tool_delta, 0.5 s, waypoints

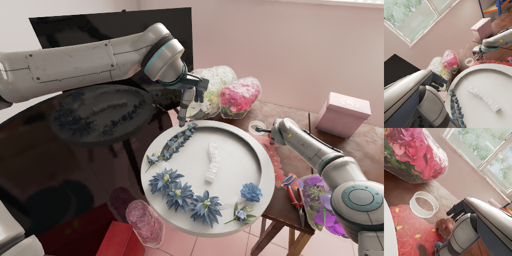R 369 604 596, 11 97 22, 41 -25 88, 62, tips 15 9 122, 21 90 123, 4 83 123, -12 83 119, -28 86 105. L -1 322 416, 0 100 0, -43 0 -90, 93, tips 15 10 122, 21 -103 119, 4 -105 123, -13 -106 119, -28 -102 98. Camera 631, 0 68 73, 100 0 0

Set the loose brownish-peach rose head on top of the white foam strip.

R500500503500500500483t500504500i500487500m500493500r500493500l501492502 L500500500
